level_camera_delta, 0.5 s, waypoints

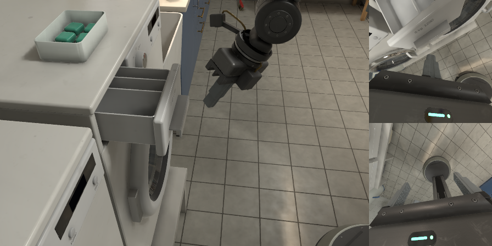R 514 341 856, 0 100 0, 80 0 59, 110. L 45 407 534, -49 87 7, 71 35 61, 0. Camera 1566, -1 66 75, 100 2 0

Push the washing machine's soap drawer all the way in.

R500500499 L420511533503501518501
